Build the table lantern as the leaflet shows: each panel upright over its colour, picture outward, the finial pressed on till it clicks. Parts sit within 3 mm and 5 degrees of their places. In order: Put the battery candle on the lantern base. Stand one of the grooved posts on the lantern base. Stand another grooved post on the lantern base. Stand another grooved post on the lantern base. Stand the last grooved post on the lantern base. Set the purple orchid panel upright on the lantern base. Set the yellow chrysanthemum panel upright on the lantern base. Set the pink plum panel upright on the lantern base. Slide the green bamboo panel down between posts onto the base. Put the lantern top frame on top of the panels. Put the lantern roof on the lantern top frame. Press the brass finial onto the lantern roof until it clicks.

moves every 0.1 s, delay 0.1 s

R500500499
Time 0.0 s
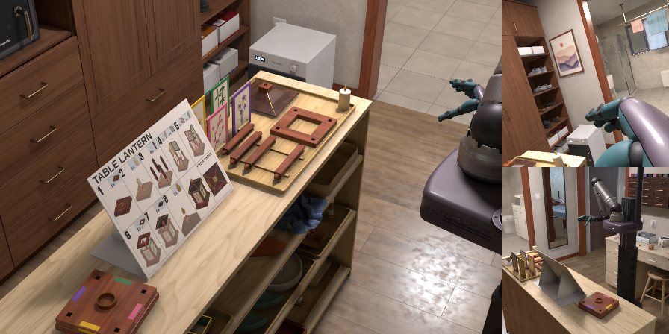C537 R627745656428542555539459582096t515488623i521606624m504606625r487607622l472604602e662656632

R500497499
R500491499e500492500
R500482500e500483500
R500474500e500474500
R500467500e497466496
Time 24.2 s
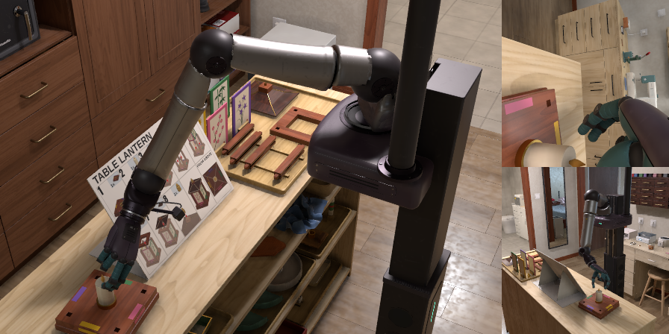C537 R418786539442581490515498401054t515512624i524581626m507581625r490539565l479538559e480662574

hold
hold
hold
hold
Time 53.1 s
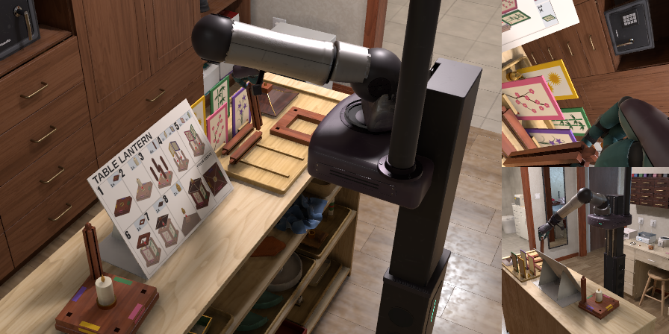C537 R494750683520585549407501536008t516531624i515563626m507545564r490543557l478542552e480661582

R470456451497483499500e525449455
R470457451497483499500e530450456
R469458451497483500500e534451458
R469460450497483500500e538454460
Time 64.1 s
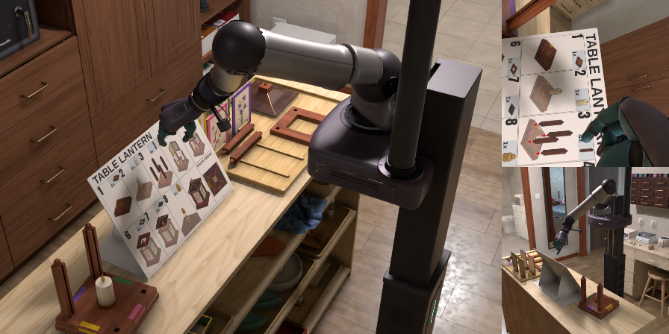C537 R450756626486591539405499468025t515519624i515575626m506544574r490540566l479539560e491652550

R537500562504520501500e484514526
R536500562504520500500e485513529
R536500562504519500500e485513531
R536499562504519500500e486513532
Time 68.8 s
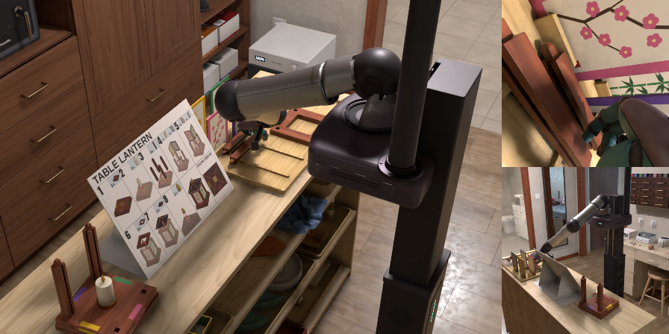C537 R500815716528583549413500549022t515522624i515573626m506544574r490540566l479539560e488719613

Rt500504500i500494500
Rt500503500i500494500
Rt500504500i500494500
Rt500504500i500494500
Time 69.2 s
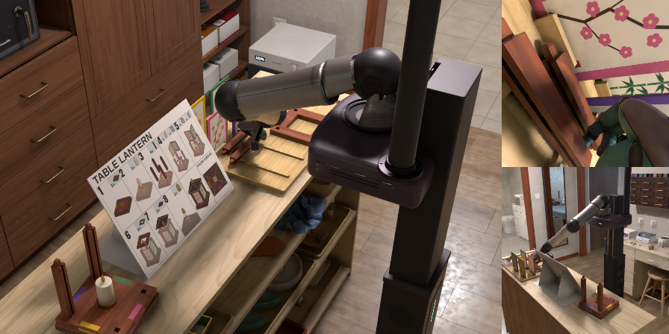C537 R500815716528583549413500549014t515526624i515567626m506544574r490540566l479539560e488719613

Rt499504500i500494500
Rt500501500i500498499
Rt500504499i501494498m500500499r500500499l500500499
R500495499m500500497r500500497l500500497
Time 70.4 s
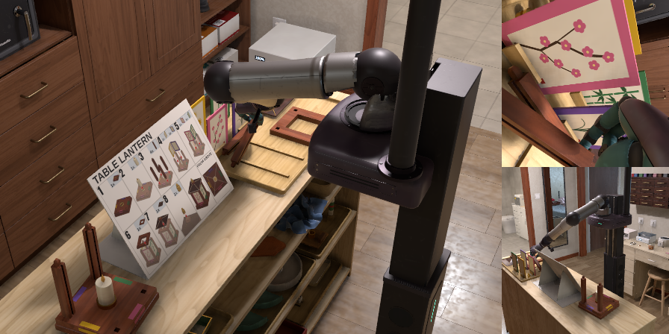C537 R497795711525586545413500549010t515528624i516561625m506544569r490541561l479539556e481697610

R483456467486500508500e498432499
R481461463486500508500e500437493
R479465461486500507500e503443491
R481468466489500506500
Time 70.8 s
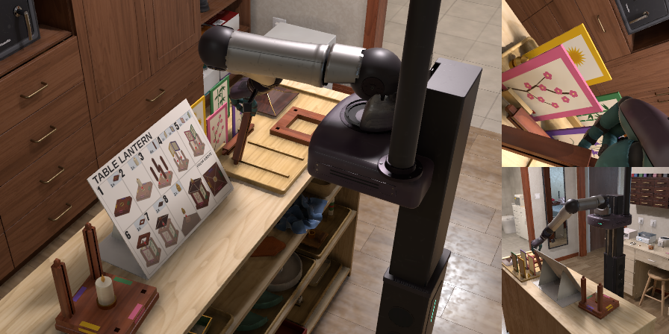C537 R492783702519592534413499549010t515528624i516561625m506544569r490541561l479539556e480681609

R486469475492500504500
R492474484
hold
R500492497
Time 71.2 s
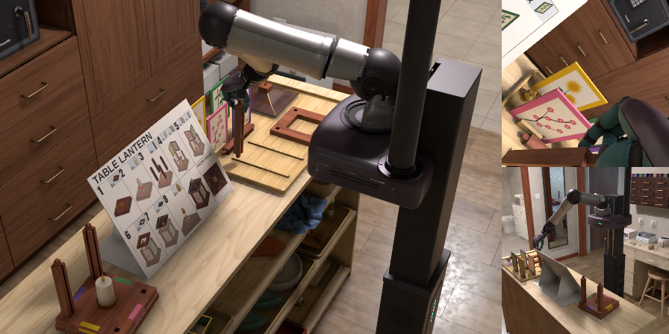C537 R486772691514596524413500549009t515528624i516561625m506544569r490541561l479539556e482665605

hold
hold
R501499500
R500498498t502508498i501494499m500500499
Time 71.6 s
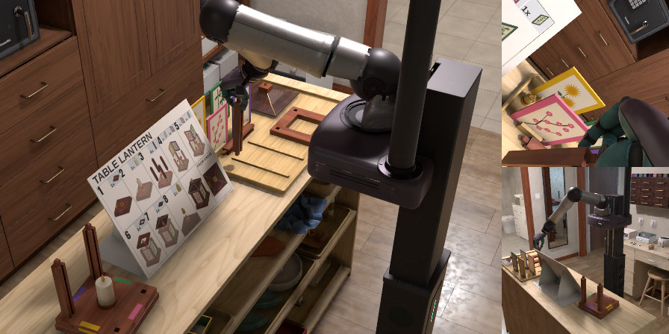C537 R486771691514596524413500549010t515528624i516561625m506544569r490541561l479539556e482664605

R498490491t502512497i501490497m500500498r500501499l500501499
R495480482500499500500t502516495i502486495m500500497r500501498l500501498
R490467471500496500500m500500497r500500497e504469469
R487458463500494500500i502485495m500500497r499501497l500501498
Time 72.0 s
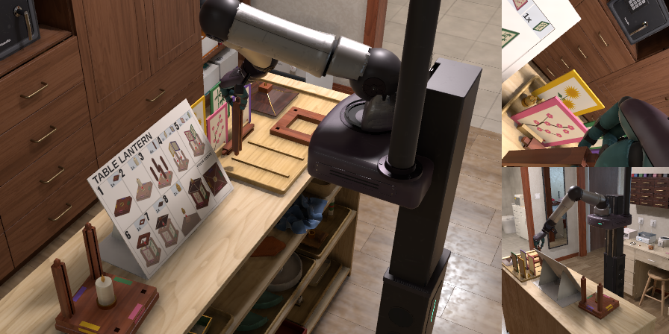C537 R485769689514596524413500549009t516529624i515561626m506544567r490542560l478540555e482661603

R485453455500490500500m500500497l500501498
R483453450501486500500r500501498l500501498
R482458444501482499500e521456452
R480464440501480499500e523462451
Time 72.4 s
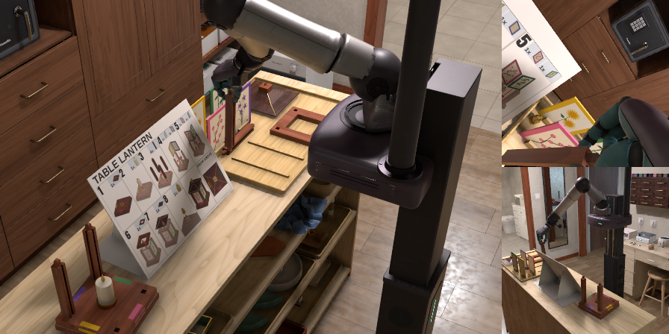C537 R480755676511596526409500540008t516530624i515561626m506544564r490542557l478542552e486647590

R478472436501479499500e524468452
R477478434501478500500e525473454
R477485432501478500500e525478456
R477489431501478500500e525482457
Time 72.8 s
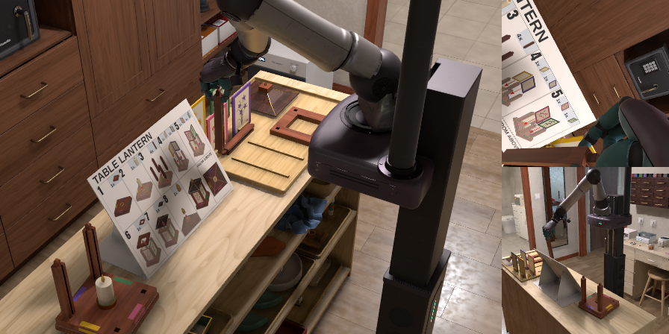C537 R472744653505595530401500515008t516530624i515561626m506544563r490542556l478542551e496634570

R477493431501478500500e524486459
R477495430501478500500e524489462
R476498430500478501500e523491465
R476499430500478501500e523493467
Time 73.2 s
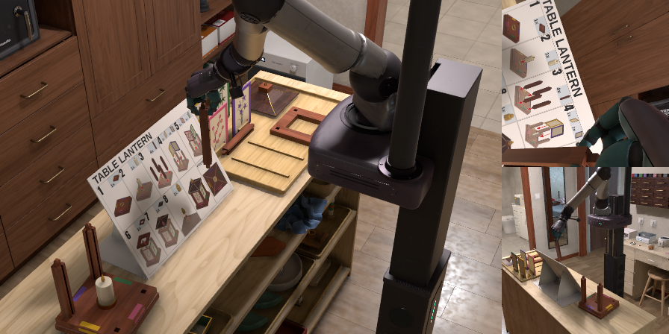C537 R465741633498595532400500494008t516530624i515561626m506544563r490542556l478542551e502630559

R477500431501478501500e522495469
R477500431501478501500e521497471
R477501431501478501500e519499473
R476502431501478501500e517501475
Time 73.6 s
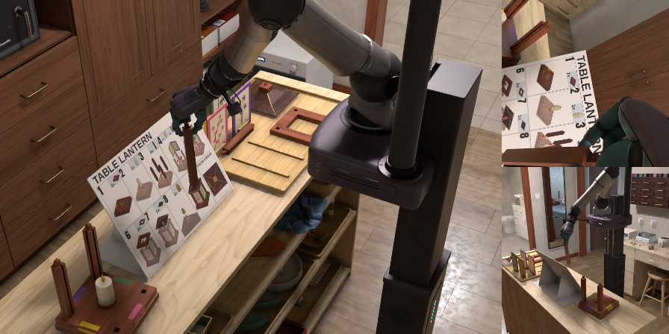C537 R455741607489594531406500466008t516530624i515561626m506544563r490542556l478542551e511629547

R476505431501478501500e514504476
R476506431501478502500e511506478
R477508431501479502500e508509479
R477509432500479502500e506512480
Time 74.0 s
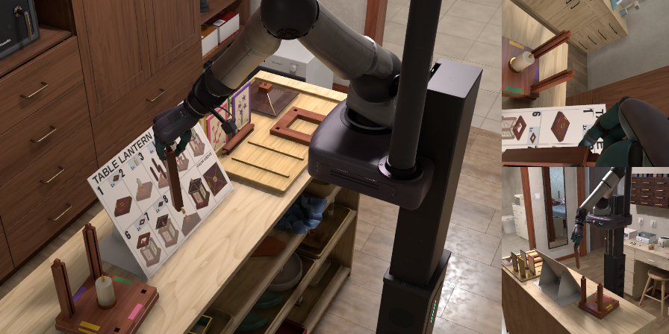C537 R448743587481594529415500447008t516530624i515561626m506544563r490542556l478542551e514629541

R477512432500478502500e503515480
R477514432500478502500e500518481
R478516433501478502500e497520482
R478517433501478502500e495522483
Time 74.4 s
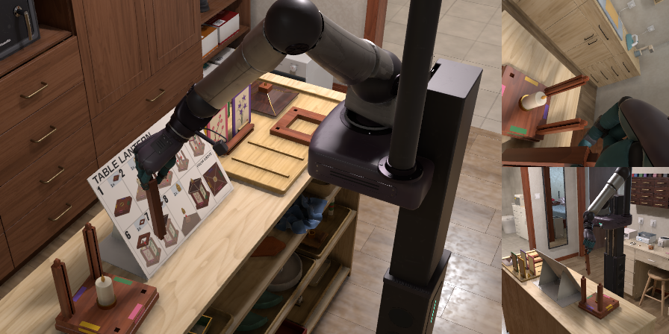C537 R440747565473593524431499428008t516530624i515561626m506544563r490542556l478542551e516634535

R478519434500479503500e493525484
R477520434500480503500e492527485
R477522435500483502500e492529485
R478522436500486502500e492530486
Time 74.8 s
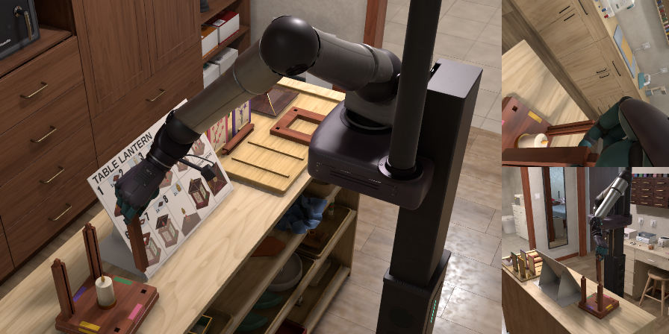C537 R431754540465592517452498412008t516530624i515561626m506544563r490542556l478542551e513644528

R480523441500490501500e493530486
R482523448499494501500
R488524463
R493524478
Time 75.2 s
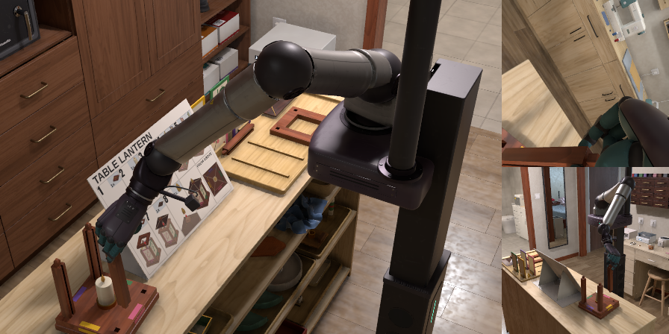C537 R424761522463592514462498408008t516530624i515561626m506544563r490542556l478542551e511651525

R498517491
R500509498500500501500
hold
Rt500514496m500501499r499501499
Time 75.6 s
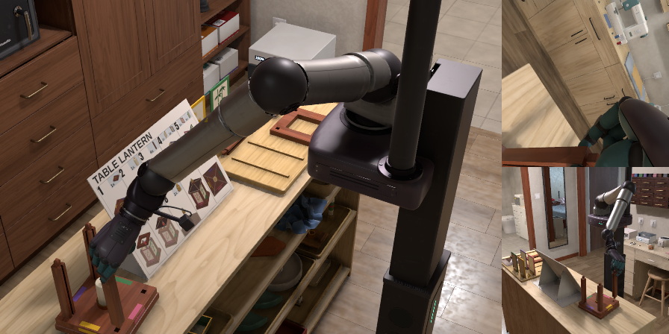C537 R422767517463592513462497407008t516530624i515561626m506544563r490542556l478542551e509656523

hold
hold
hold
hold
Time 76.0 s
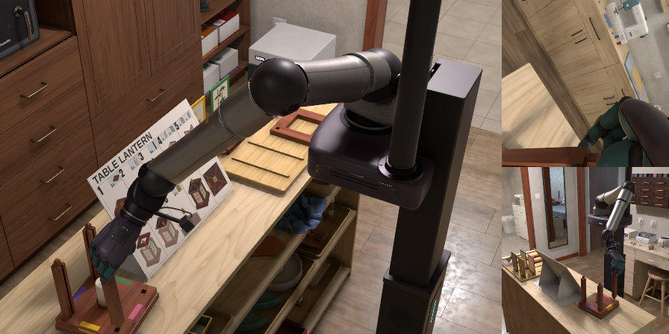C537 R422768517462592513462497407009t515530624i515561626m506545563r489543556l478542551e510657523

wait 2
R501499501500499500500
R499501501500498500500
R497502502500496500500
R496504502500496500500
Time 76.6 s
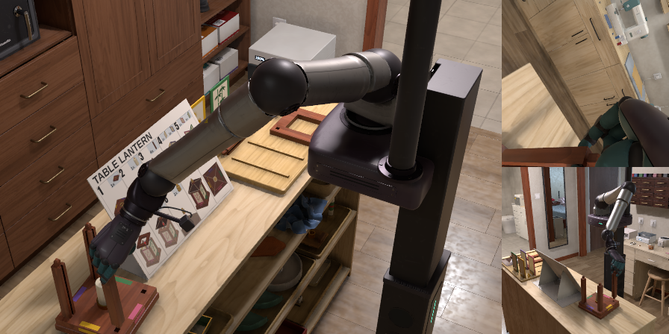C537 R422768517462592513463497407009t515530624i515561626m506545563r489543556l478542551e509657523

R497504502500496500500
R499505501
R501505501
R501505500
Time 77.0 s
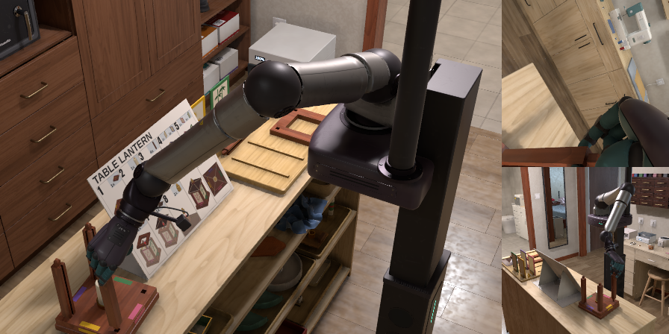C537 R421769517462592511467498406009t515530624i515561626m506545563r489543556l478542551e507659524

R503505500500500501500
R504505500500500502500
R507505501500500503500
R507505501499500504500
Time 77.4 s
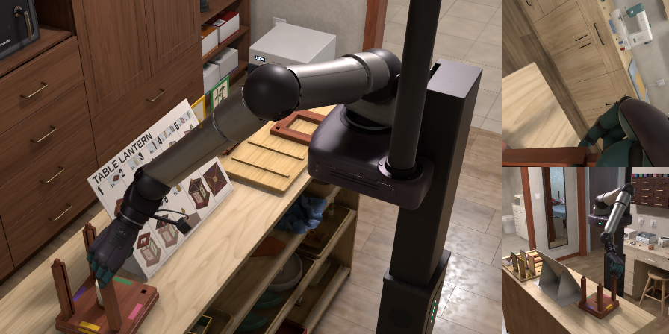C537 R421771517461592511467497406009t515530624i515561626m506545563r489543556l478542551e507660524

R508505501499500504500
R506505501
R504505500500500502500
R502504501
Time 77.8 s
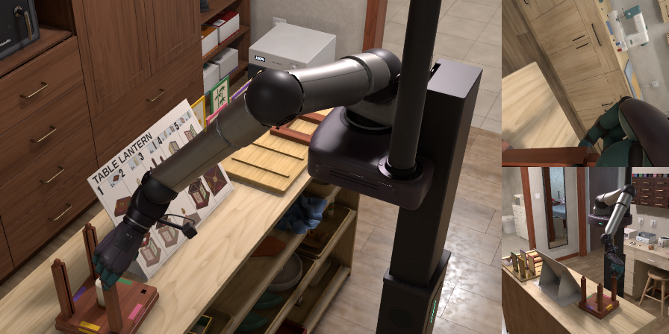C537 R423773517458590510468495406009t515530624i515561626m506545563r489543556l478542551e508662522

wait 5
R502501500
hold
hold
hold
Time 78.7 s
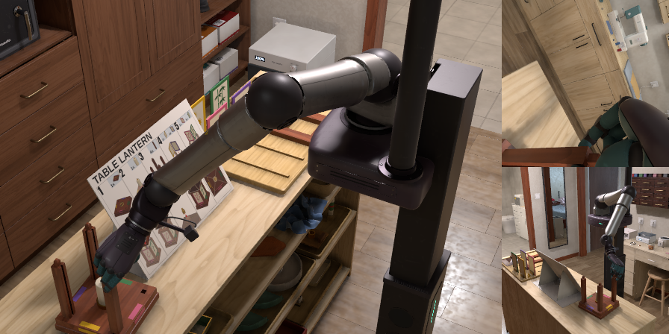C537 R423775517457590510467495406008t515530624i515561626m506545563r489543556l478542551e508663522

R501500501t501509498i502490497
Rt500502500i500498500
Rt500499500i500502500
Rt500497500i499504500
R501499500t501494500i500508500m500500501r500499501l500500501
Rt501489500i500511500m500499505r500498504l501498503
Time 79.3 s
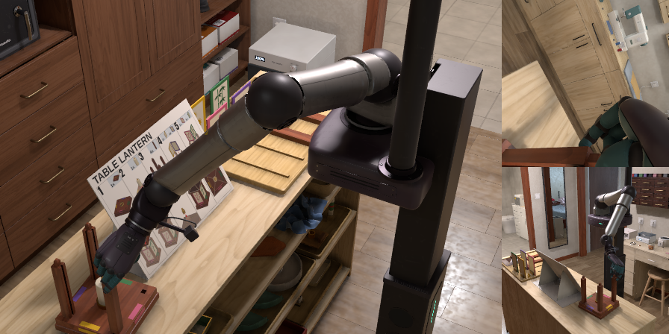C537 R423775517457590511467495406012t514528624i515564626m506545563r489543556l478542551e508663522

R502498500t500494500i500508499m500499504r500499503l500499503
R502497500i500503499m500498508r500499506l501498505
R504490500m500499507l500500503
R507481499m500500506r500500504l500500503e509487497
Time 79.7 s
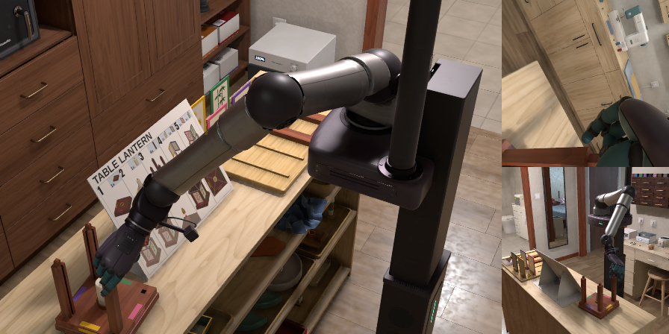C537 R423774517457590510467495406023t515520624i515573625m506543570r490541561l478540556e508662522

R510470499r500500502l500500502e514477498
R513462498r500500502e518469499
R513459498l501500501e519465502
R512461498l501500501e518468503
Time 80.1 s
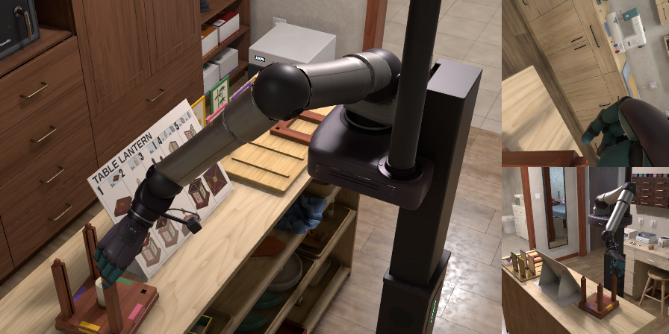C537 R426765517457590510468495406024t515520624i515573625m506544574r490541565l478540558e513654522

R509473499r500499501
hold
hold
Rl500499500
